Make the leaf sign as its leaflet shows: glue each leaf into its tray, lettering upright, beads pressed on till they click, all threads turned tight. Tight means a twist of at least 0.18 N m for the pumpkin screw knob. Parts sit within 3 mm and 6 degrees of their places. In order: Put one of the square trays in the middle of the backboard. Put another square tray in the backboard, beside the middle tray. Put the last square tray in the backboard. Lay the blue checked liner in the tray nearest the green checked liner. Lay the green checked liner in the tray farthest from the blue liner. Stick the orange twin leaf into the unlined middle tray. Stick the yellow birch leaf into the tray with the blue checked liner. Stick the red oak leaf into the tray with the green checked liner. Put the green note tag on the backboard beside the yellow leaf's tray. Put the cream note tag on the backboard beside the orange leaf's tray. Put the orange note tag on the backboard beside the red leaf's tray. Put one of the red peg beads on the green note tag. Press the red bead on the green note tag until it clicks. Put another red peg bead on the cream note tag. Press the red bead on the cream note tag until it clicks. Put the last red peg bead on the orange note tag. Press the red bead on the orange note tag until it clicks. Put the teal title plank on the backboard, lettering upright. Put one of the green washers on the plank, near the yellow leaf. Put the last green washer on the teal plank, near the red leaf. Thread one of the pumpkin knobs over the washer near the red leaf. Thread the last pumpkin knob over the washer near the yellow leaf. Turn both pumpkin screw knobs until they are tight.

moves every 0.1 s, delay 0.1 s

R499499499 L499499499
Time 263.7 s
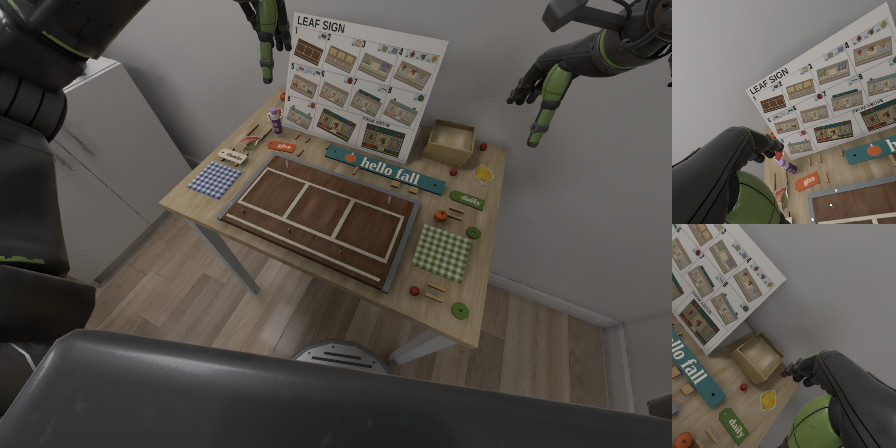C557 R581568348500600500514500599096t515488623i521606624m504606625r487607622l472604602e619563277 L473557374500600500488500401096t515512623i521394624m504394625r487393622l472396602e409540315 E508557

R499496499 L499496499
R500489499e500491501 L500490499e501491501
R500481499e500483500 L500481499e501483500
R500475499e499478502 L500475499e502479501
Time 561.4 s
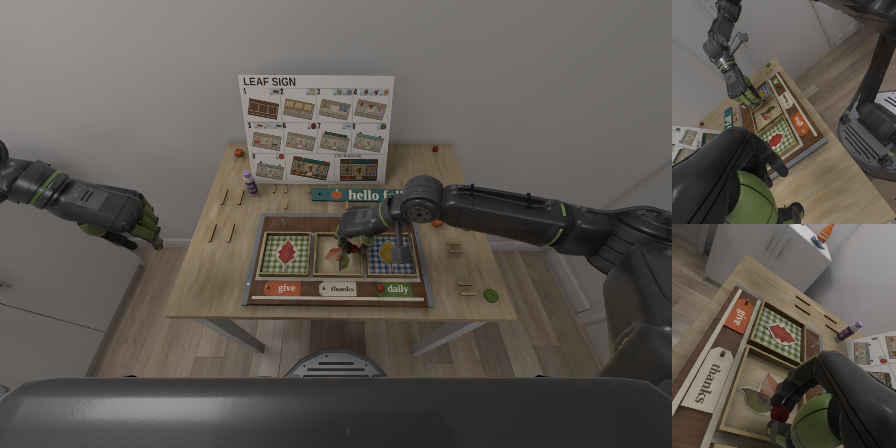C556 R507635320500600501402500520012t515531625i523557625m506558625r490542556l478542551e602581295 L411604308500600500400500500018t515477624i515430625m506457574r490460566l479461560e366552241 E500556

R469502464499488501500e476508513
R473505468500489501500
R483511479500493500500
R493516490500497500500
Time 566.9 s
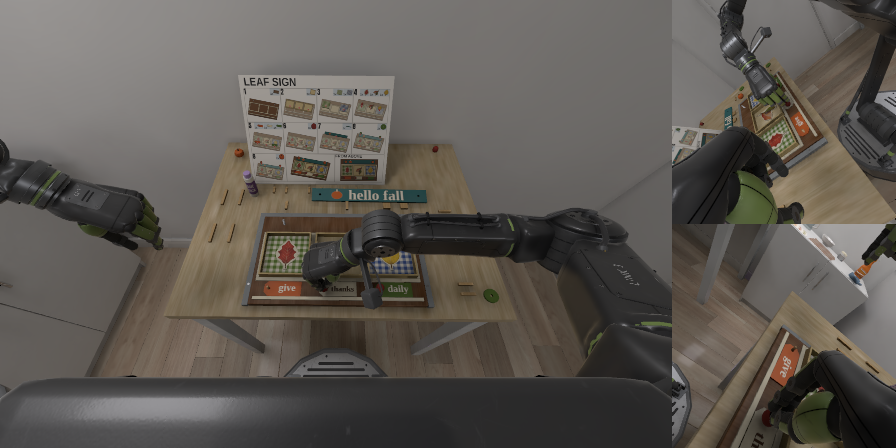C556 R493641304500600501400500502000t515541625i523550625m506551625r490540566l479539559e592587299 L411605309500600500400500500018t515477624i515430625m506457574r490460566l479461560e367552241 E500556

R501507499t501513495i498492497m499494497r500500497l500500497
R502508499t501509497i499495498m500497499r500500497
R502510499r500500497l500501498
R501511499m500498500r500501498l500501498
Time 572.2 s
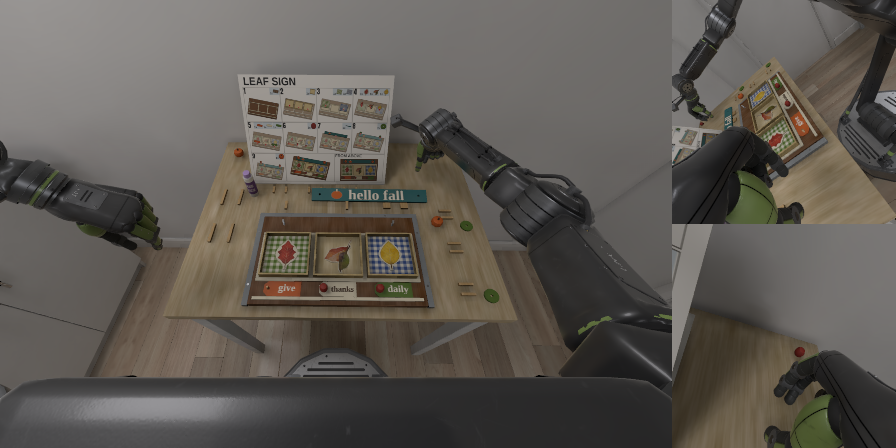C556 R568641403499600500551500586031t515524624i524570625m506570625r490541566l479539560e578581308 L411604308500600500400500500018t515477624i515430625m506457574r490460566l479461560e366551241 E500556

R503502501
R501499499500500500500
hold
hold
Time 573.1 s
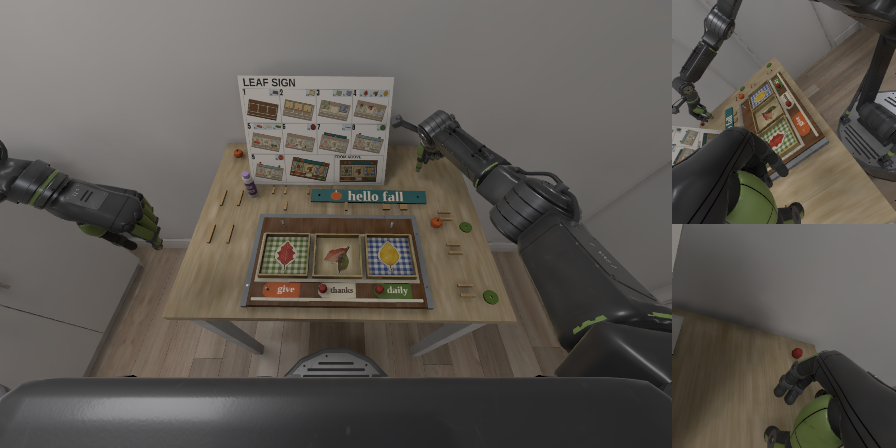C555 R569641405500600501551500586031t515524624i524570625m506570625r490541566l479539560e577581311 L412604309500600500400500500018t515477624i515430625m506457574r490460566l479461560e368552243 E500556

hold
B501499500
B501499500
B502499500
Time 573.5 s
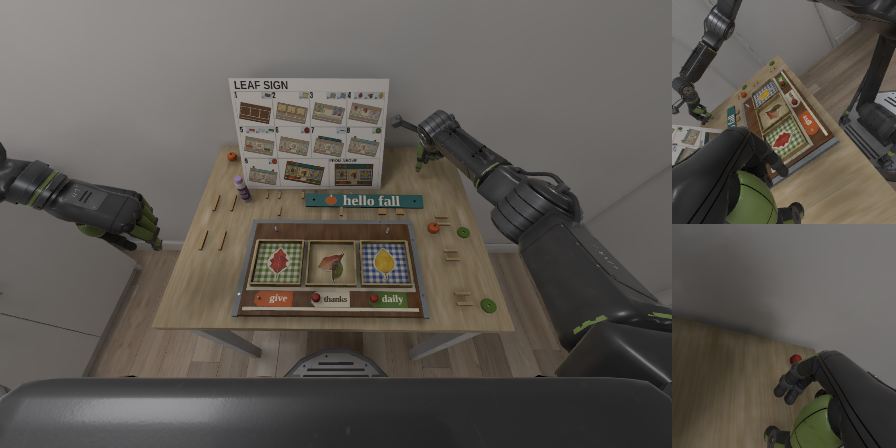C556 R568642404500600500551500586031t515524624i524570625m506570625r490541566l479539560e577581308 L411604308499600500400499500018t515477624i515430625m506457574r490460566l479461560e366551240 E500556

B503498500
B505497500
B506496500
B506496500
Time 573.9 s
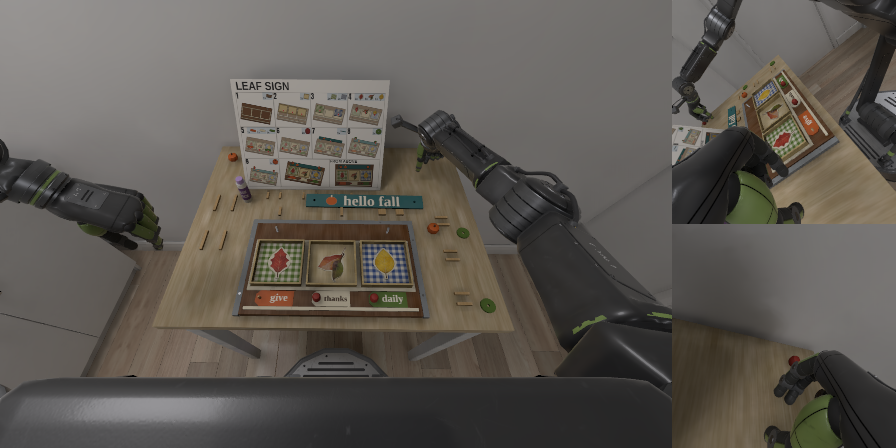C556 R569642404500600500551500586031t515524624i524570625m506570625r490541566l479539560e576581309 L411604308500600500400500500018t515477624i515430625m506457574r490460566l479461560e367552241 E500556

B506496500
B507495500
B507495500
B508495500
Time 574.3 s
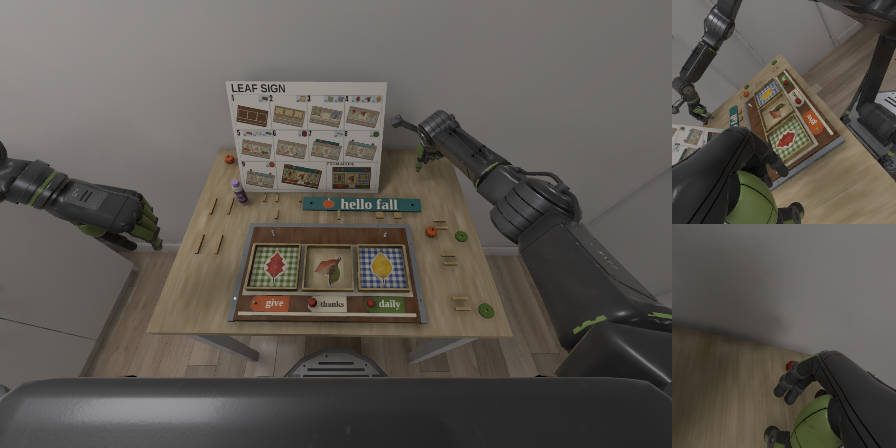C556 R569642404500600500551500586031t515524624i524570625m506570625r490541566l479539560e577581309 L411604308500600500400500500018t515477624i515430625m506457574r490460566l479461560e367552241 E500556

B508495500
B508494500
B509494500
B509494500
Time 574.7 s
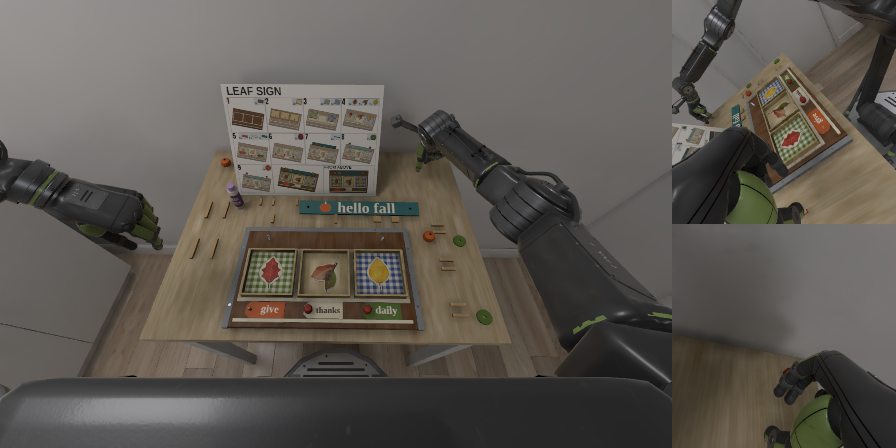C556 R569642404500600500551500586031t515524624i524570625m506570625r490541566l479539560e577581309 L411604308500600500400500500018t515477624i515430625m506457574r490460566l479461560e367551241 E500556

B509494500
B508494500
B508494500
B508494500
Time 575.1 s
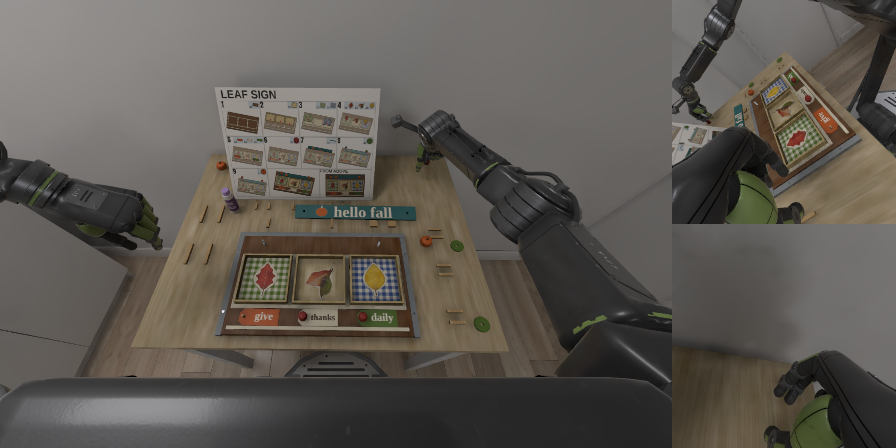C556 R569642404500600500551500586031t515524624i524570625m506570625r490541566l479539560e576581309 L411604308500600500400500500018t515477624i515430625m506457574r490460566l479461560e367551241 E500556

B508495500
B508495500
B507495500
B506496500
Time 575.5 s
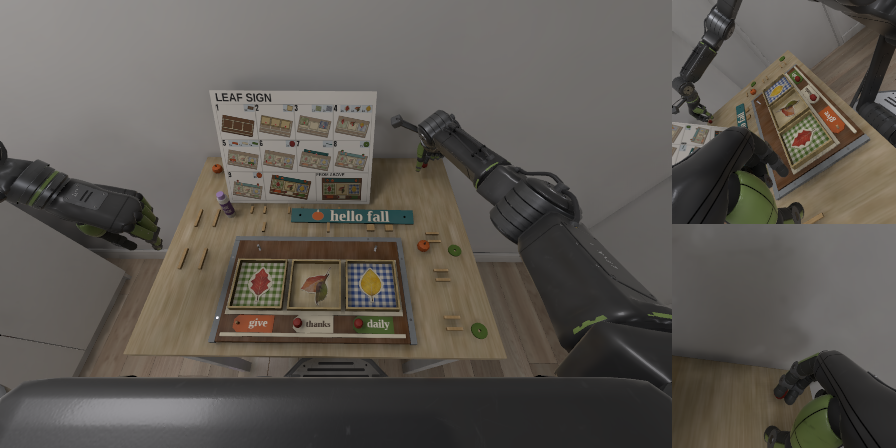C556 R569642404500600500551500586031t515524624i524570625m506570625r490541566l479539560e576581309 L411604308500600500400500500018t515477624i515430625m506457574r490460566l479461560e367551241 E500556

B506496500
B506496500
B505497500
B503498499
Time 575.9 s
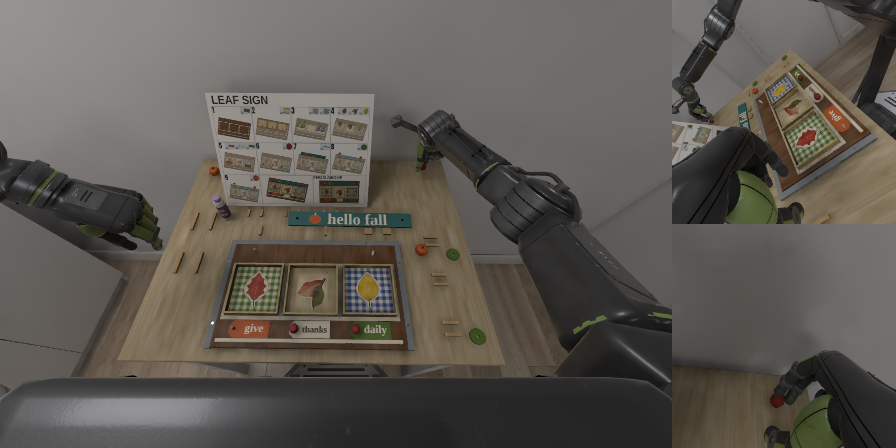C556 R569642404500600500551500586031t515524624i524570625m506570625r490541566l479539560e576581309 L411604308500600500400500500018t515477624i515430625m506457574r490460566l479461560e366551241 E500556

B503498500
hold
B501499500
hold
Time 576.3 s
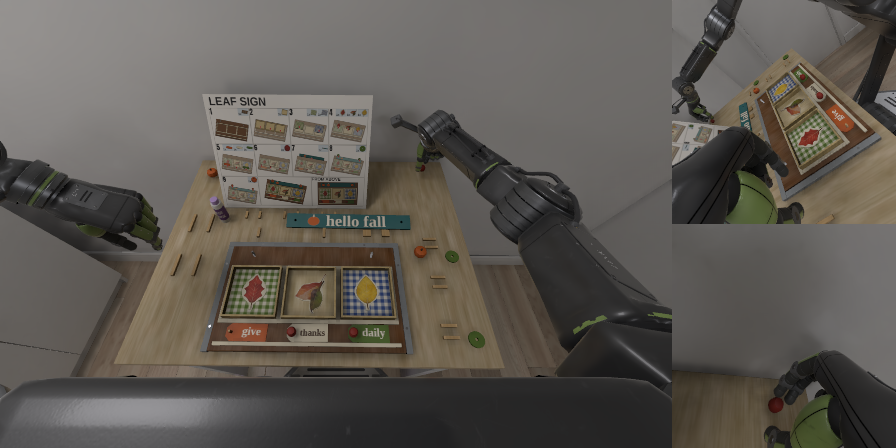C556 R569642404500600500551500586031t515524624i524570625m506570625r490541566l479539560e576581308 L411604308500600500400500500018t515477624i515430625m506457574r490460566l479461560e366551241 E500556

B501499500
hold
B502499500
B503498500
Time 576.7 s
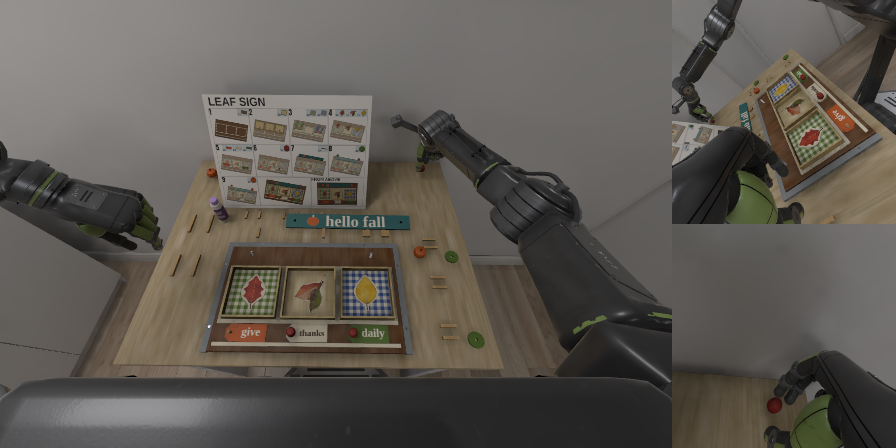C556 R569642404500600500551500586031t515524624i524570625m506570625r490541566l479539560e576581309 L411604308500600500400500500018t515477624i515430625m506457574r490460566l479461560e366552241 E500556

B504498500
B504498500
B504497500
B504497500
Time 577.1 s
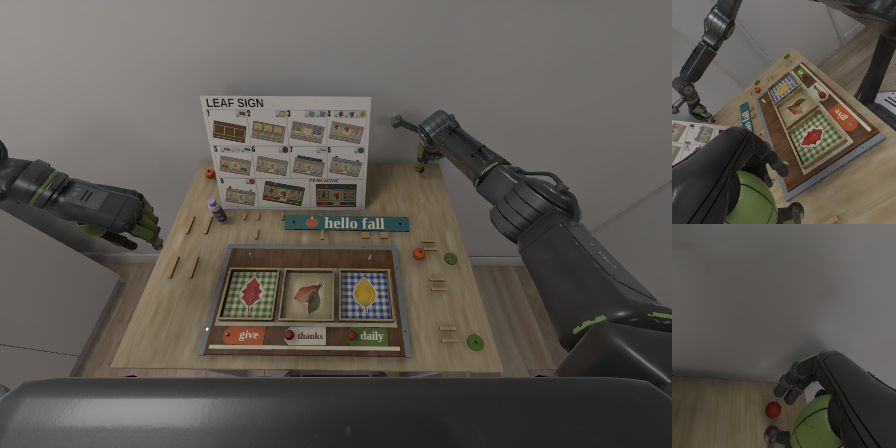C556 R569642404500600500551500586031t515524624i524570625m506570625r490541566l479539560e576581309 L411604308500600500400500500018t515477624i515430625m506457574r490460566l479461560e367552241 E500556

B504497500
B503497500
B503498500
B502499500
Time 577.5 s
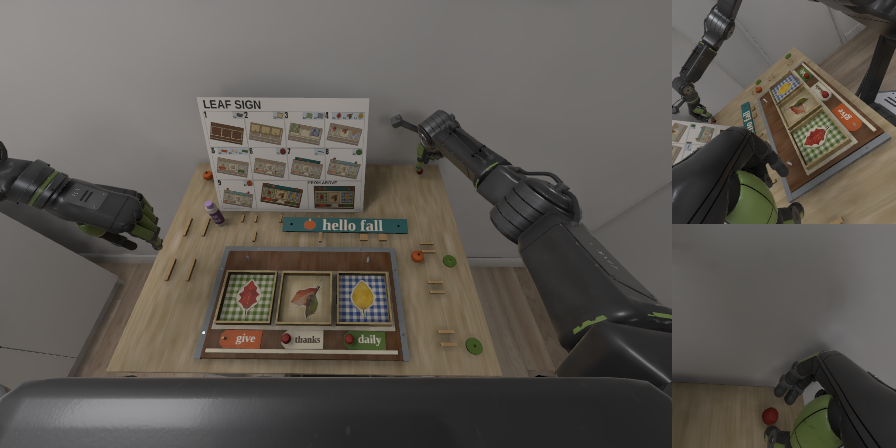C556 R569642404500600500551500586031t515524624i524570625m506570625r490541566l479539560e576581309 L411604308500600500400500500018t515477624i515430625m506457574r490460566l479461560e366551241 E500556

B502499500
hold
hold
hold
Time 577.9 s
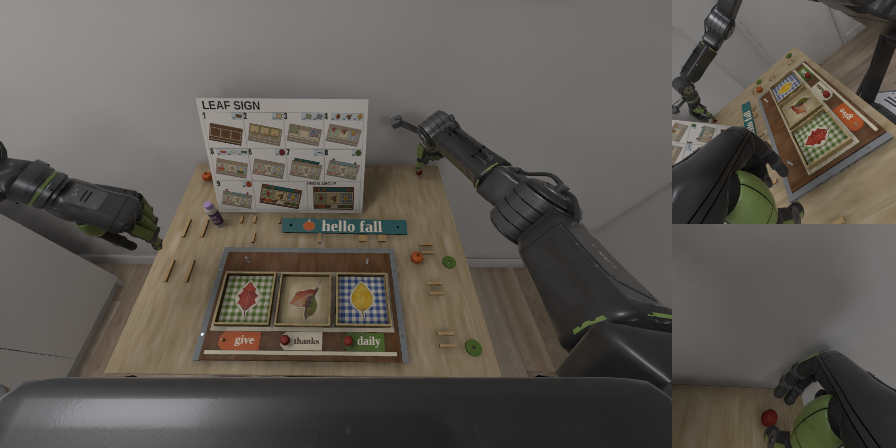C556 R569642404500600500551500586030t515524624i523569625m506569625r490541566l479539560e576581309 L411604308500600500400500500018t515477624i515430625m506457574r490460566l479461560e366552241 E500556

R501499500500500500500
hold
Ri501502500
Rm501502500
Ri501503500m501502501
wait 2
R501499499500500500500
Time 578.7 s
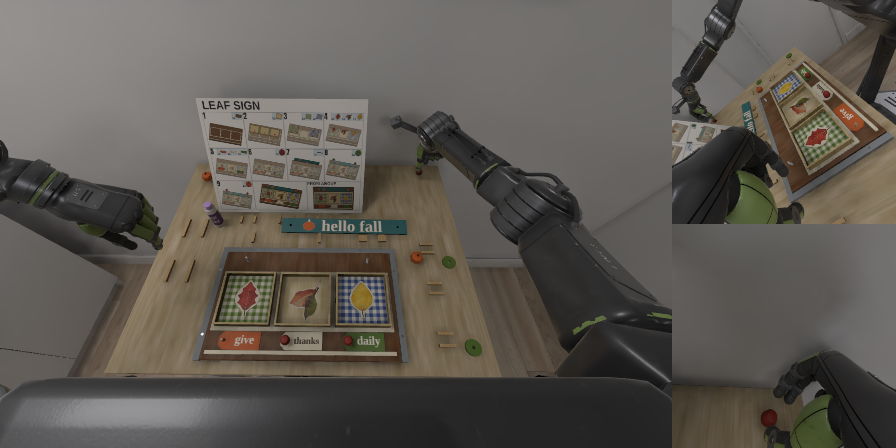C556 R569642404500600501552499586030t515524624i524569625m507570626r490541566l479539560e576581309 L411604309500600500400500500018t515477624i515430625m506457574r490460566l479461560e366552241 E500556

Ri500504501
hold
Rm500499499
Rm499499499
hold
Ri500500499
hold
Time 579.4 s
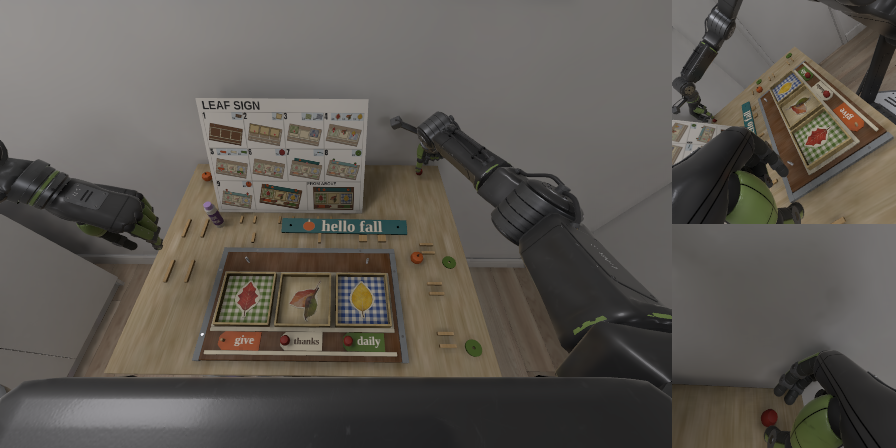C556 R569642404500600501551499586030t515524624i524569625m506570625r490541566l479539560e577581308 L411604308500600500400500500018t515477624i515430625m506457574r490460566l479461560e366552241 E500556

hold
R501499500
R501499499
hold
Ri501502501
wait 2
R502507499t500501500i500499500
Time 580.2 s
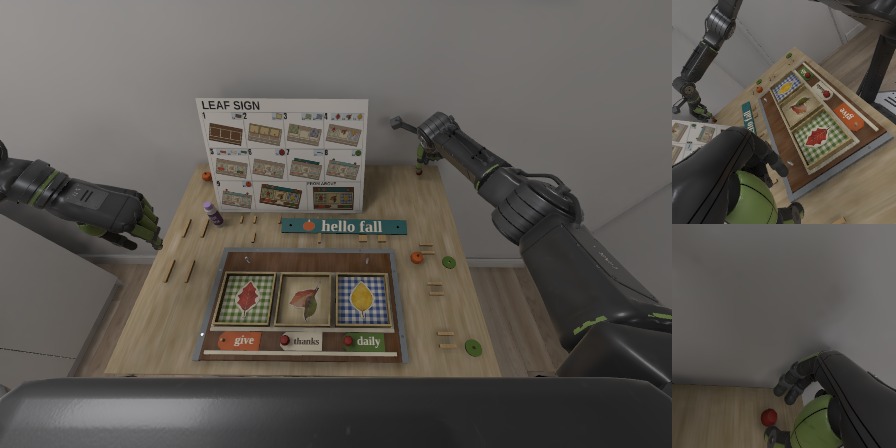C556 R569642404500600501552499586031t515524624i524571626m506570625r490541566l479539560e577581308 L411604308500600500400500500018t515477624i515430625m506457574r490460566l479461560e366552241 E500556

R502515500t500506499i499496499m500497499r500500499l500500499
R502517499t501510498i499494499m500495499r500500497l500500497
R501512499t501510498i499495499m500495499l501500497
R501506499t501507498i500496499m500496499r500500497
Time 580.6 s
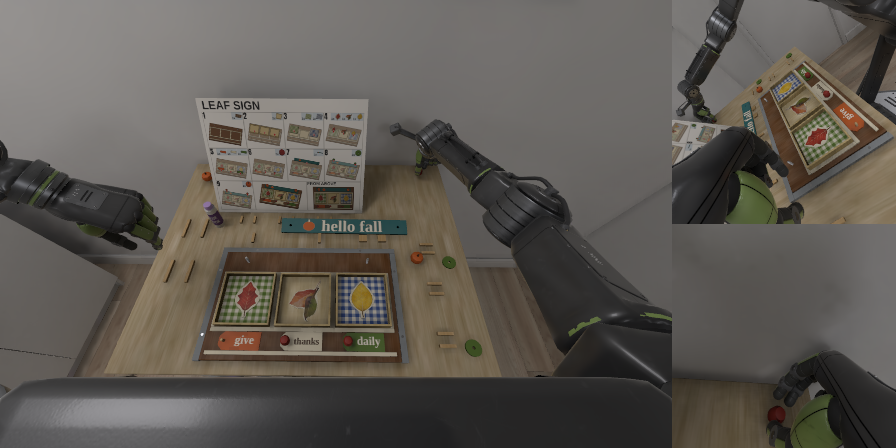C556 R569649404500600501552499586017t516533622i523565625m506565624r490541563l479539557e573583308 L411604308500600500400500500018t515477624i515430625m506457574r490460566l479461560e366552241 E500556

Rt499493502i501502501m500502502r500500502l500500502
R501499498r500500502l500500502
Rt499492502i500503501m501503501r500500502
Rt500503501i500495500m500495500r500500502l500500501
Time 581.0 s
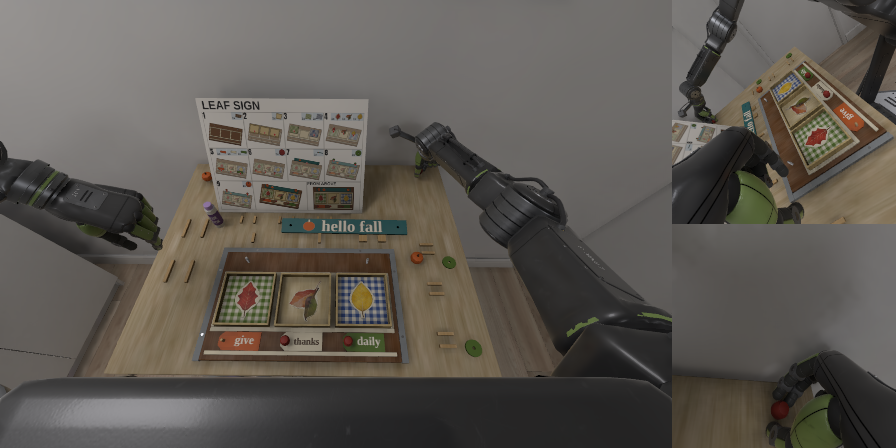C556 R569649404500600501552499586025t515527624i524567626m506567626r490541565l479539559e573583308 L411604308500600500400500500018t515477624i515430625m506457574r490460566l479461560e366551241 E500556

Rt500506500
Rt500507500i500494500m500495500
Rt500506500i500494500m500494500
Rt500505500i500494500
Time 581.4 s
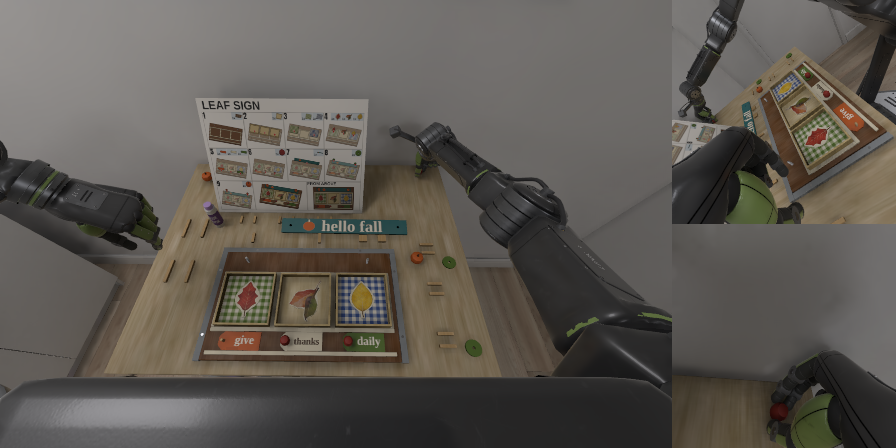C556 R569649404500600501552499586014t515532625i524560626m506561626r490540566l479539559e573583309 L411604308500600500400500500018t515477624i515430625m506457574r490460566l479461560e366552241 E500556

Rt500502499i500498499m500499499
Rt501507497i499497498m500498498r500500499
Rt501511496i498496498m500496497r500500497l501500497
Rm500496498
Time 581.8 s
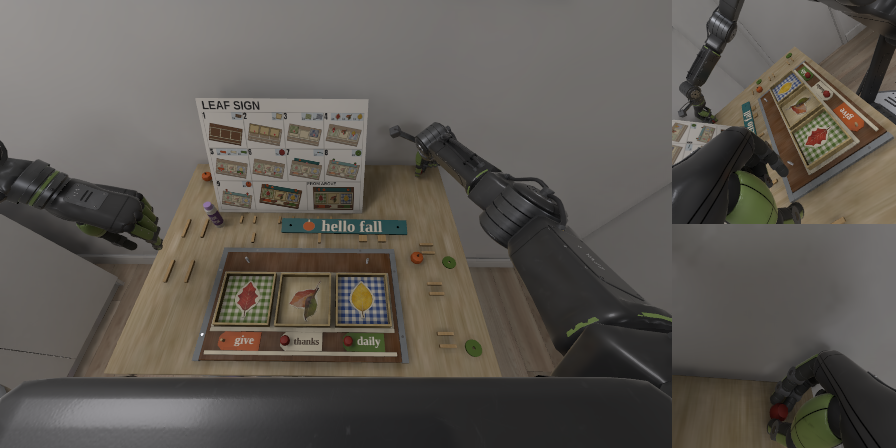C556 R569649404500600501552499586012t515533624i524559625m506560625r490540565l479539559e573583308 L411604308500600500400500500018t515477624i515430625m506457574r490460566l479461560e366552241 E500556

Rt501509498r500500497
R501498498r500500497l501500497
R501494497r500500497
R501489496
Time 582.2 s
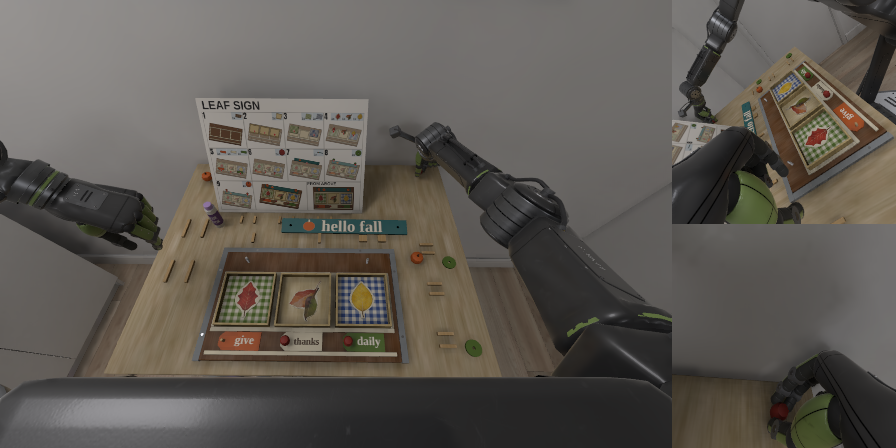C556 R569649403500600501551499586012t515533624i523560626m506560625r490540561l480539555e574584308 L411604308500600500400500500018t515477624i515430625m506457574r490460566l479461560e366551241 E500556

R501483494r500500497l500500498
R500478491500499500500
R495476488500496500500
R488477485500493501500m500496499r500501498l500501499
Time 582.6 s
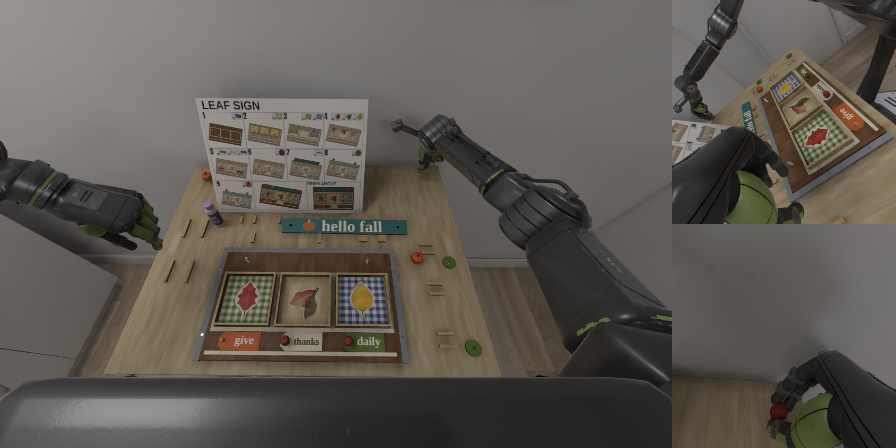C556 R568640400501600501549499587012t515533624i523560626m506560625r491540558l479539553e583583306 L411604308500600500400500500018t515477624i515430625m506457574r490460566l479461560e366551241 E500556

R479485478499488501500
R473495472499483500500e522503487
R470500469500482500500i499494498r499501499l500501499e520504487
R469500468500482500500
